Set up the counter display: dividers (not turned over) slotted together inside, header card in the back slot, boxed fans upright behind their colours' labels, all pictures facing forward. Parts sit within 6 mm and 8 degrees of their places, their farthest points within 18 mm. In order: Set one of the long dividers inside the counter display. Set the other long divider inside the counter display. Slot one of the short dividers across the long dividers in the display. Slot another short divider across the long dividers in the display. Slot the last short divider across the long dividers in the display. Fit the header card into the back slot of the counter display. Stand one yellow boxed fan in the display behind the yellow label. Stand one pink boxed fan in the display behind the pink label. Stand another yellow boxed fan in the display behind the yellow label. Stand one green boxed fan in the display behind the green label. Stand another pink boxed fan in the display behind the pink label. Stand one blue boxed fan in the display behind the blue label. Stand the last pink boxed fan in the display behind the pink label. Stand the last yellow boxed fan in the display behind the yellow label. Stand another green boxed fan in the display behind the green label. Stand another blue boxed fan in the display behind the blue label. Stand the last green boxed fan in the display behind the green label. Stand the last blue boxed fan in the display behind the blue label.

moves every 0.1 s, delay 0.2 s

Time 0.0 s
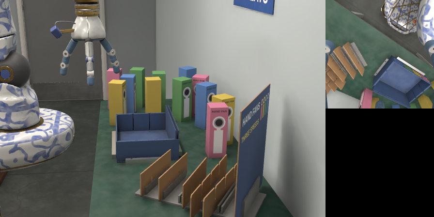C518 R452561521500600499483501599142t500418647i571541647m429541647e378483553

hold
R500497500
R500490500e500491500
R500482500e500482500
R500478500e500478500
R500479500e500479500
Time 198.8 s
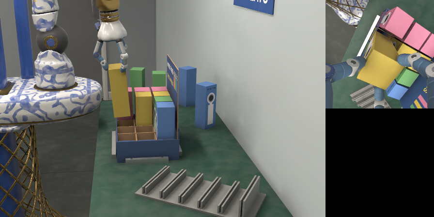C518 R462572588508599511599491510058t500467646i534519647m466519646e397472622

hold
hold
R502500504500500499500
R505501507500499498500
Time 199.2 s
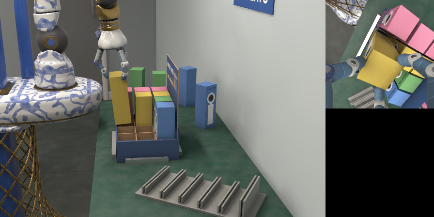C518 R462576588509599511599490510058t500467646i534519647m466519646e400472622

R504502506
R503503503
R501504501t500504499m514496497
R500504501
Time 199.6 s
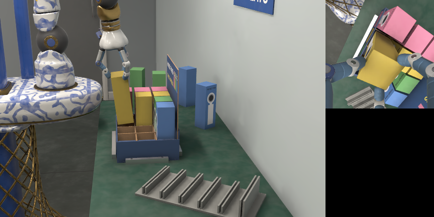C518 R464577590511599511599488511058t500467646i534519647m466519646e400472622

R497502500
R495501498
R496501497
R500501497
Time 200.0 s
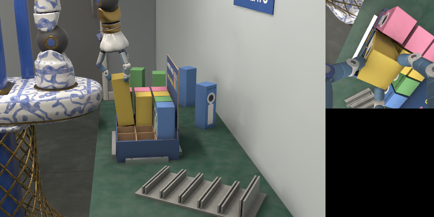C518 R464579590511599512599488511058t500467646i534519647m466519646e401472622

R504505501499500502500
R507510505498500504500
R510518508496500506500
R512524509495500506500
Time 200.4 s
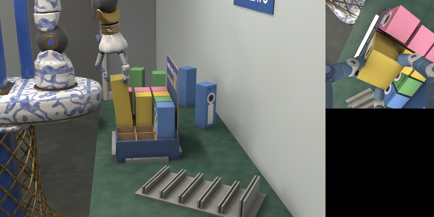C518 R463580590510599511599489511058t500467646i534519647m466519646e403472622

R509526507497500504500
R504525504498500502500
R501519501
R500512500
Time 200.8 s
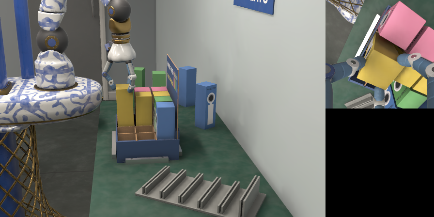C518 R468590593502600506599498512058t500467646i534519647m466519646e417473625

hold
hold
Ri486497497m514497497
R500500500
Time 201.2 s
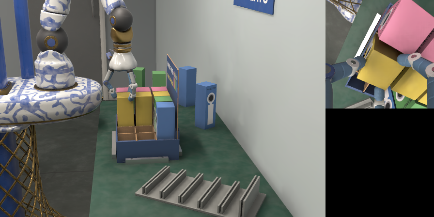C518 R468596593501600505599498512058t500467646i534519647m466519646e423475626

Rt500502500i489498498m511497498
R500500499t500501500i496499500m504499500
Rt500499500i501500500m499500500
R500499499t500499500i501500500m499500500
R500498499t500498500i501501500m499501500
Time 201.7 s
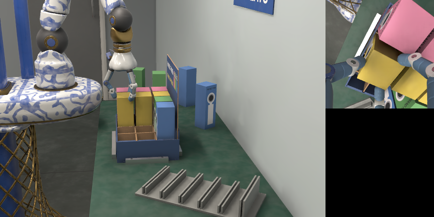C518 R468596593501600505599498512059t500467646i535520647m465520647e423475626

Rt500497500i501501500m498501500
Rt500492500i504503500m495503500
Rt500491500i505503499
Rm498502500
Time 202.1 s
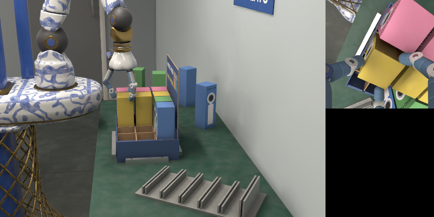C518 R468596593501600505599498512064t500464646i537521647m463520647e423474626

Ri503502500m502500500
R500492500t500494500i507505500m497502500
R500481501t500490501i512508500m493505500
R503473511500503500500i510506500
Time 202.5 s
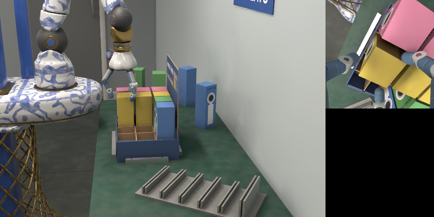C518 R468595593501600505599498512075t500456646i540523646m461522647e423474626

R508470526500509501500t500495500i503502500
R512475539500514502500i498498500
R515485548500517501500i497498500m499500500
R516493552500518501500
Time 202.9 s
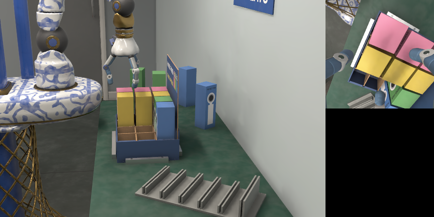C518 R470584600501600504600499503094t500447647i550529647m454527647e412472625

R516496553500519501500
R517499553500519501500
R517501554500519501500
R517502554500519500500
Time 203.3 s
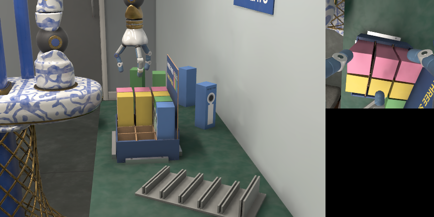C518 R477580623501600503597500476092t500446647i548528647m453527647e409472627

R517503553500519500500
R517503553501519500500
R517504554501519500500e519507528
R516505553500519500500
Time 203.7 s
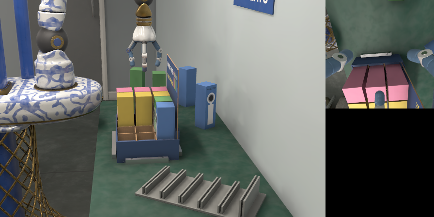C518 R484581646500600501587500450092t500446647i547527647m453527647e416473634

R517507554500519500500
R517510552500519500500
R517513551500518500500
R513518541500514499500
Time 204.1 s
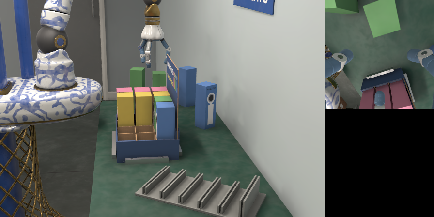C518 R491583669500600500569500428092t500446647i547527647m453527647e424477647

R509523526500509499500
R505519512501505499500
R502510504
hold
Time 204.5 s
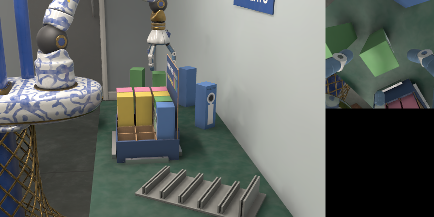C518 R496591684500600499555500416092t500446647i547527647m453527647e431483659

hold
hold
R501504499500500501500t500505500i495497500m505497500
R501507499t500511500i490494500m510494500
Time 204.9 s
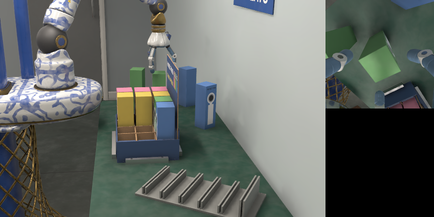C518 R496593685500600500554500416092t500446647i547527647m453527647e432484660

R501509499t500512500i490494500m510494500
R500509500t500512500i490494500m510494500
R499508500t500512500i490494500m511494500
R500506500t500501500i490494500m507496500
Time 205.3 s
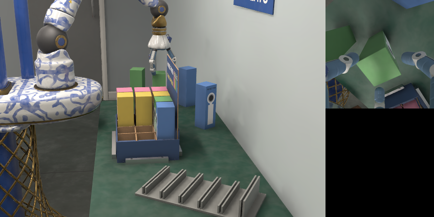C518 R496596685499600500554501416071t500457647i538522647m462522647e434485661

Rt500498500i489494500m499500500
Rt500503499i499500499m502497499
Rt500509499i498499499m507495498
Rt500512498i495497498m512492497
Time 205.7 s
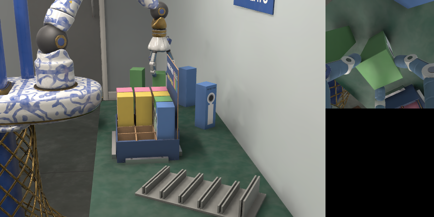C518 R496598685499600500554501416061t500459647i529516647m465521647e435486662

R500499499t500512497i492495497m513491496
R500491498500501500500
R499480496500503499500m512490497
R497468488501510499500t500510498
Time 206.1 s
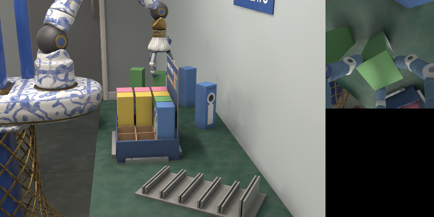C518 R496597684499600500554501416058t500462647i529517646m466522646e435486662

R495460478501517500500
R494459469501524500500
R493463464501529501500
R492466462501531501500m511489497
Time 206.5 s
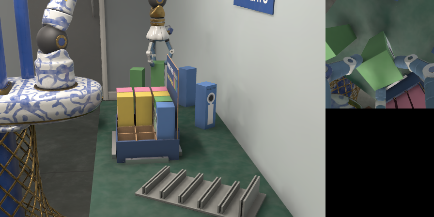C518 R495583678501600502537501407058t500462647i529516646m467521647e428481656

R492469461501531501500
R493470461501532501500
R493472460501532501500
R493474460501531501500
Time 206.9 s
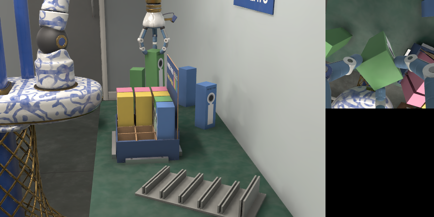C518 R492569661501600504492504400058t500462647i529516646m466521647e419475643

R492475459501531502500
R493476459501531502500
R493478459500532502500m511489496
R493480458500532502500
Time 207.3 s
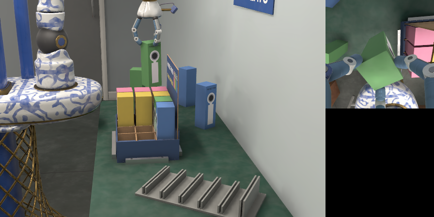C518 R488557644502600505448506415058t500462647i529516646m466521647e410472631

R493482457501531502500
R494485456501531501500
R494488456501531501500
R493491455501531502500
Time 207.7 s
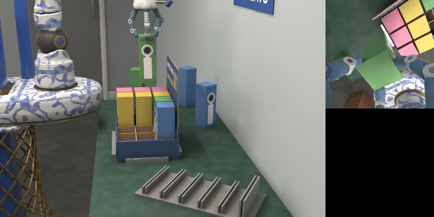C518 R485549626503600506415505448058t500461647i529516646m466521647e404472623

R493494454501531502500
R494496453501531502500
R494498453501531501500i494496499m510488497
R494500454501530501500
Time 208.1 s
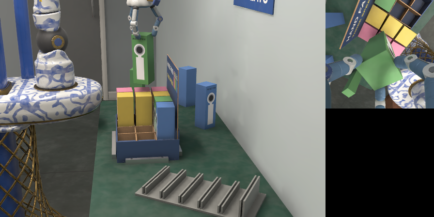C518 R482546606504600507400504493058t500461647i529516646m466521647e402472621

R494503454501530502500
R495508456501531502500
R496514460502531501500e534504512
R497526468502529500500e538507512
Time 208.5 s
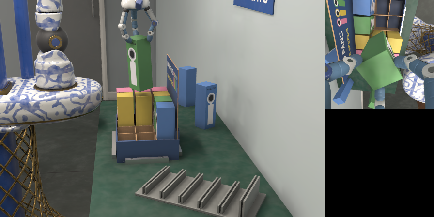C518 R480547586505600508408501538058t500461647i528516646m466520647e407472624

R499538478502526501500e537509508
R500546490503521501500e532509503
R501547499502515500500e527509502
R501540503501509499500
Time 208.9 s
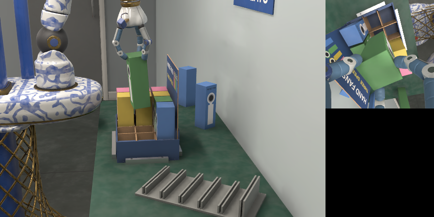C518 R479560573507599510431497573058t500461647i528516646m465520647e424475628

R501529503500504499500
R500515501
R500504501500500500500i496495498
hold
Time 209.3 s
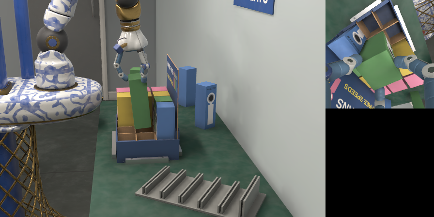C518 R479576574509599511440496580058t500461647i528516646m465520647e433478628

hold
R502500503500500499500
R505502506e503501505
R504503505500500499500e507503506
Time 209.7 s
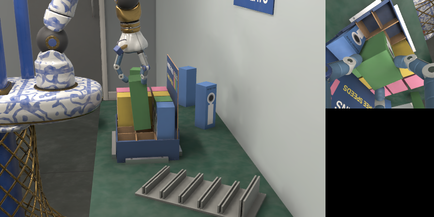C518 R480577574509599511440496580058t500461647i529516646m466520647e434478628

R503504503e507503505
R501504501e505503502
R500503500
R497502499
